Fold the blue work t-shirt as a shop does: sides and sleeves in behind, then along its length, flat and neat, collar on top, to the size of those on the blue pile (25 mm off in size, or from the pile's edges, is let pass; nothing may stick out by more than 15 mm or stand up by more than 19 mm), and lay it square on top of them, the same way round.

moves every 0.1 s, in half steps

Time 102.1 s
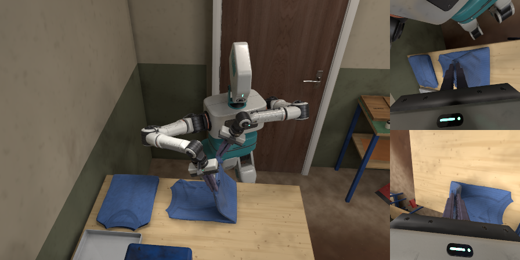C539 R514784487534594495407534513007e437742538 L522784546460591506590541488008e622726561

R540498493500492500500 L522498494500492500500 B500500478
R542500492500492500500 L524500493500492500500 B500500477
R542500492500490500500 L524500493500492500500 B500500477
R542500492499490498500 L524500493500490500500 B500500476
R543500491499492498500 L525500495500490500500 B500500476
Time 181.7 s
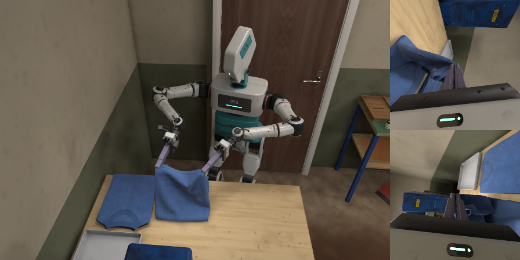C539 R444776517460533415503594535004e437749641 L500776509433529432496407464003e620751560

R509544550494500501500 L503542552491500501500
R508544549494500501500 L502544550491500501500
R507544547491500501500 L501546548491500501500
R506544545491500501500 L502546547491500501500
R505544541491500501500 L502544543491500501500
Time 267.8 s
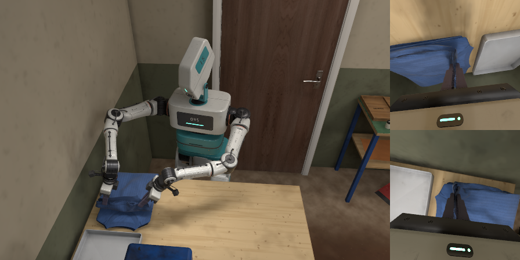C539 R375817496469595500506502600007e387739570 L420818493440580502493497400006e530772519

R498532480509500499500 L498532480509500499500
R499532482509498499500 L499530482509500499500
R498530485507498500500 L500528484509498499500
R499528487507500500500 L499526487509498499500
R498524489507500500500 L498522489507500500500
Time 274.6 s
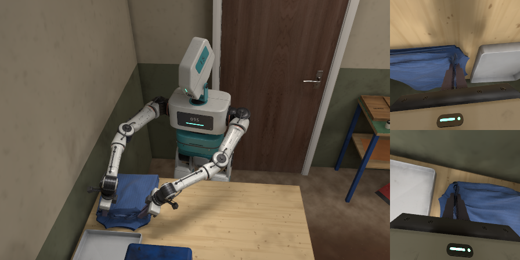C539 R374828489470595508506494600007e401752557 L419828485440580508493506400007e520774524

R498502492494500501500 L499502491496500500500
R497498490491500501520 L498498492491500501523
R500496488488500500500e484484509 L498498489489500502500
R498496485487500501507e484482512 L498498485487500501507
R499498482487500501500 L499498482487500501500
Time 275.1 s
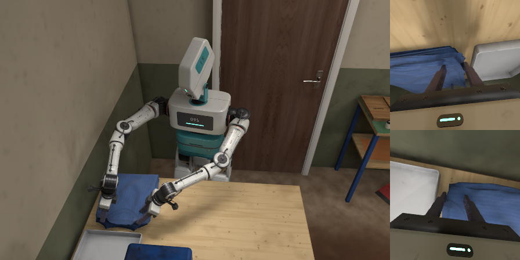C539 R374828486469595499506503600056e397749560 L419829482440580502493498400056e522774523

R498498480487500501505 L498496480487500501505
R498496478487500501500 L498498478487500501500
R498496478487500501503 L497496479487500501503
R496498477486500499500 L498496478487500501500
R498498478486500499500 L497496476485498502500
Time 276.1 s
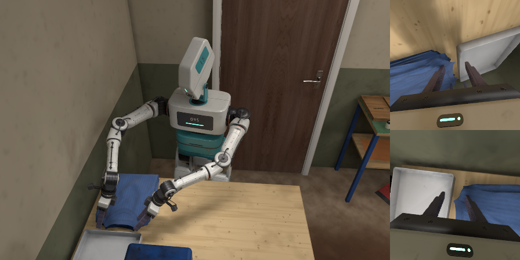C539 R373827475468592476506527596064e392747564 L418827471439577483494474404064e524773521

L501500497497500499500
hold
hold
hold
hold
R500488500 L500490500
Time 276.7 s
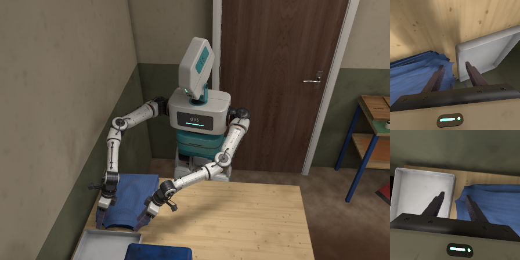C539 R373827474467591476506527596067e392747564 L418827471439577482494472404067e524773521

R499476503 L501476502
R500464504 L500464504
R500456507e496470509 L500458507
R502452511 L501452509
R502450515502500499500 L502450515503500501500
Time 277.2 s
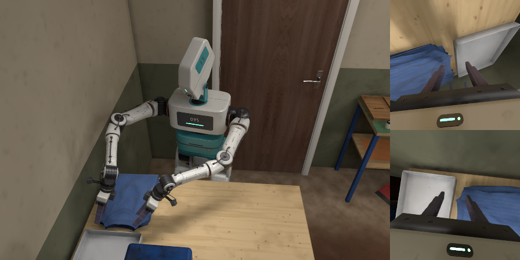C539 R373817476467591476506528596067e391741566 L418817472439577481494472404067e526769520

R502450522504500500500 L502450522
R500452528 L503452528504500500500
R503458533 L503458533
R503464533502500499500 L501462534
R503470528504500500500 L503472528503500501500
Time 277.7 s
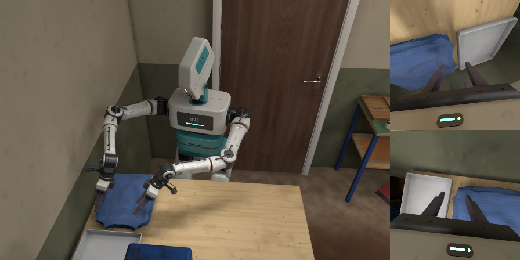C539 R373805484468592477506526596067e386734573 L419805480439577483494475403067e530764518

R503478521 L503480521
R502490511 L502488511
L499496503
hold
hold
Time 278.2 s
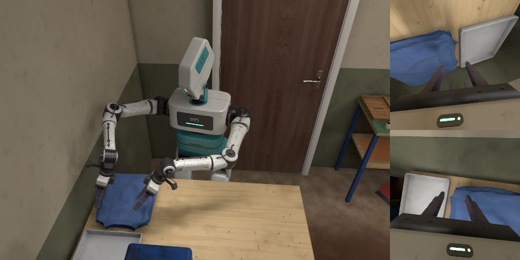C539 R374802487467592479506524597067e385732575 L419802483439577484495476403067e531763517

L501502518502502496496
L503504533506502494493e502488499
Re503492501 L504506542507500491500e500490500
L506510545507500491491e496496500
L504514551508500490500
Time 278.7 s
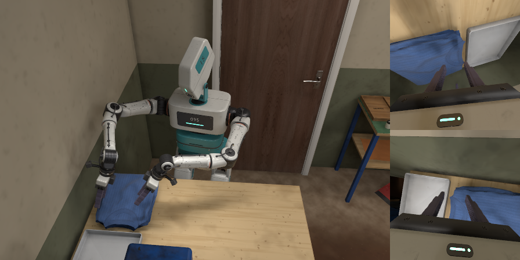C539 R374802487467592479506524597067e386731575 L420803491443581488493480402057e531761517

L505520553510500489497
L505524553510502489500
L504528551512502488497
L504532546512500488500
L505534541512500488500
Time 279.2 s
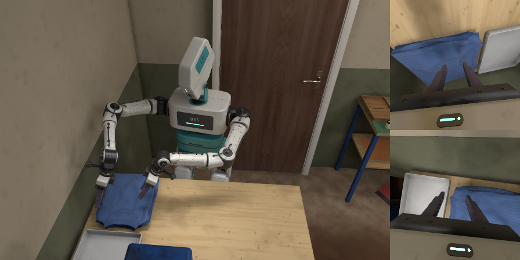C539 R374802487467592479506524597067e386731575 L421810505451587496491491401051e528763518

L505534536512500488500
L507534531510500489500
L505536525507502491500
L502538520506502494500
L501540513502500496500e495512503
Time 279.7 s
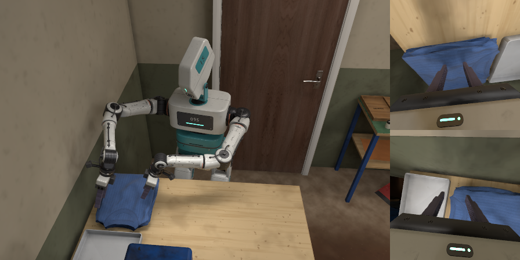C539 R374802487467592479506524597067e386731575 L423820513459591504490500401051e524767520

L501540509
L501536506
L502532503
L501518502500500500497
hold
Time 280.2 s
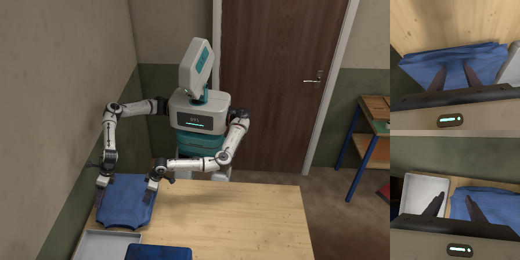C539 R374802486468592479506524597067e386731575 L423829515460591504490500401051e525770521

hold
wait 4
L500500500500500500503
hold
L500504500
L500506500500500500497
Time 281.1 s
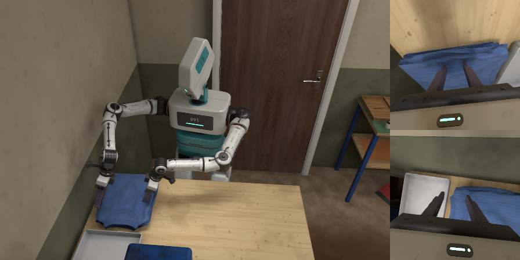C539 R374802487468592479506524597067e386732575 L423829515460591504490500401051e525770521

L500510500
L500510500
L500508500500500500496
hold
L500504500500500500503
R500500500
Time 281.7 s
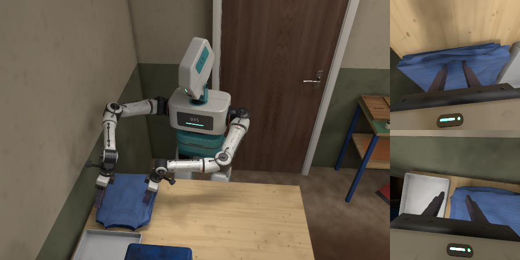C539 R374802487467592479506524597067e386732575 L423830515459591504490500401047e525771521

hold
hold
R500500500 L502502499
hold
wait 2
L500486500
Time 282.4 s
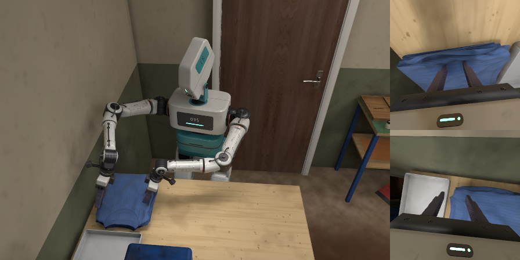C539 R374802487467592479506524597067e386731575 L423830515459591504490500401050e525772521

L501470502
L500460507
L500460512
L502468520
L504478526
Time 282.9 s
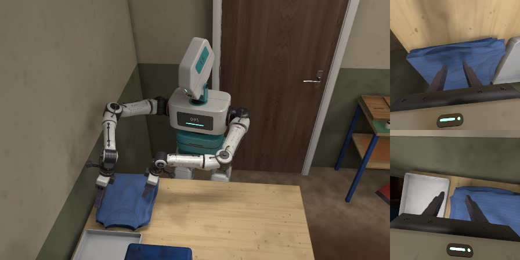C539 R374802487468592479506524597067e386731575 L423821518460591504490500401050e525767520

L505484536e507488496
L508488544e509486495
L509492550e505494497
L508494553
L510496552
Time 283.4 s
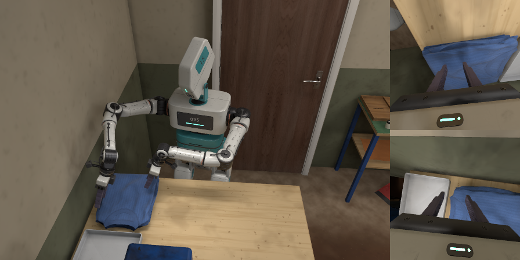C539 R374802487468592479506524597067e386731575 L425818531459591504490500400050e527765519

L508498544
L504500526
hold
hold
L500500500
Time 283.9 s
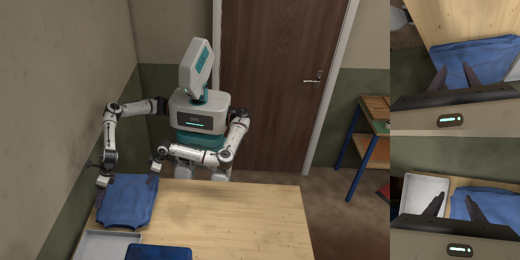C539 R374802487468592479506524597067e386731575 L426818536460591504490500400050e527766519

L501500502
L503504512
L507508524
L508514530
L509518532
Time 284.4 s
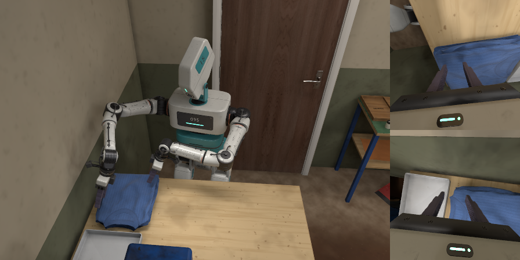C539 R374802487468592479506524597067e386731575 L428820541460591504490500401050e527767519

L508522525
L505526516
L503532510
L503534505
L501532502
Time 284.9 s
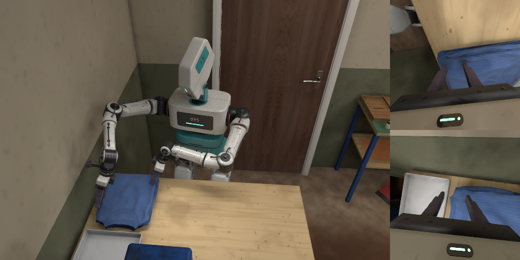C539 R374802487468592479506524597067e386731575 L429828545460591504490500401050e528771519

L501528502
L501516502
L500506500
hold
hold
L500494500e501488497
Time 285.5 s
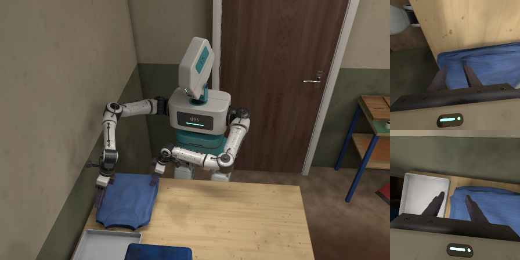C539 R374802487467592479506524597067e386731575 L429830545459591504490500401050e528773520

L500480500
L497472499
L493468500
L488474500
L482478501501500502500
